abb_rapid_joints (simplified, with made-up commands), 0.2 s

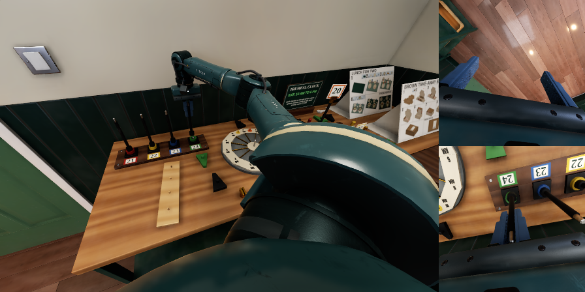R joints 90 51 -78 53 -96 100 -146, 555 -470 184, 0 2 -100, 54 84 1, 11. L joints -30 79 55 122 95 -116 32, 291 438 221, 0 0 -100, -12 99 0, 110. Torso joints 364. Base. Head -53 40. Camera 81 -68 502, 46 -61 -64, -80 -60 0
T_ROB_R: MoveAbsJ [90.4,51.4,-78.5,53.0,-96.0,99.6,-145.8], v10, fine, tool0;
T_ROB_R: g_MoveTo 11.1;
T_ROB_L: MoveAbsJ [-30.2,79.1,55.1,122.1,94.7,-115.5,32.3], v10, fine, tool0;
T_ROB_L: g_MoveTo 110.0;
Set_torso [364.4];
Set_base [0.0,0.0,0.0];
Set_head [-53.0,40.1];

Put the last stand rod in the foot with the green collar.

T_ROB_R: MoveAbsJ [90.9,49.2,-78.9,47.3,-97.2,98.7,-149.5], v150, fine, tool0;
T_ROB_R: g_MoveTo 0.0;
Set_base [0.1,0.2,0.0];
